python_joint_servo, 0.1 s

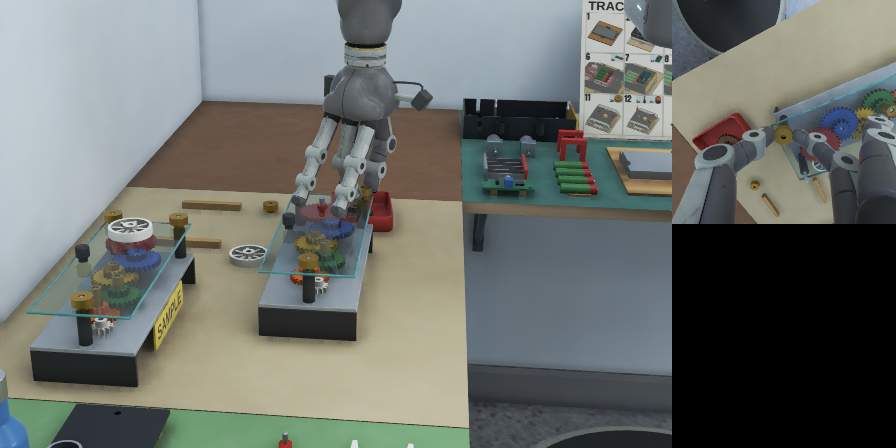R joints -5 49 6 113 -20 21 -47, 530 86 116, 0 0 -100, 44 90 0, 21, tips 0 -24 176, 30 112 167, 0 21 178, -30 117 163. Torso joints 901. Base. Camera 400 1452 603, 11 -92 -37, -99 -13 1
arm.servo_j([-0.087, 0.849, 0.105, 1.977, -0.341, 0.375, -0.822])
arm.gripper.move(0.021)
arm.move_thumb(0.000, -0.024, 0.176)
arm.move_index(0.030, 0.112, 0.167)
arm.move_middle(0.000, 0.021, 0.178)
arm.move_ring(-0.030, 0.117, 0.163)
torso.move(0.901)
base.move(0.000, 0.000, 0.000)

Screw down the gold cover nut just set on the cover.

arm.servo_j([-0.160, 0.846, 0.024, 1.977, -0.152, 0.366, -0.516])
arm.gripper.move(0.007)
arm.move_thumb(0.000, -0.019, 0.175)
arm.move_index(0.030, 0.115, 0.164)
arm.move_middle(0.000, 0.014, 0.176)
arm.move_ring(-0.030, 0.114, 0.166)
